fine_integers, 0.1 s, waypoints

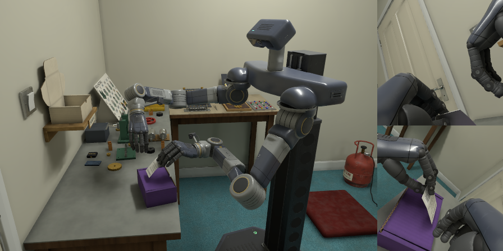R 567 -83 954, 1 5 -100, 11 99 5, 23, tips 15 28 125, 21 65 126, 4 66 125, -12 66 121, -27 68 109. L 522 21 940, 87 4 -49, -46 -31 -83, 0, tips 15 -41 124, 21 -52 125, 4 -46 124, -13 -47 122, -28 -49 109. Base. Camera 750 998 1466, -31 -88 -36, -94 33 0
56694,-8297,95413,1667,31339,814,2273,1525,2776,12461,2099,6537,12551,419,6560,12543,-1221,6569,12142,-2720,6828,10928,52245,2114,93999,-18608,13204,-10423,0,1535,-4142,12427,2069,-5237,12508,383,-4638,12430,-1267,-4706,12187,-2758,-4939,10897,0,0,0

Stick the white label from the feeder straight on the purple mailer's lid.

58218,-6711,94101,845,31387,542,2391,1539,2763,12464,2090,6511,12476,380,6593,12520,-1226,6657,12148,-2731,6892,10925,52333,2186,93722,-18598,13245,-10439,1,1462,-4420,12347,2039,-4881,12376,419,-4575,12384,-1267,-4701,12188,-2756,-4943,10870,-34,49,6
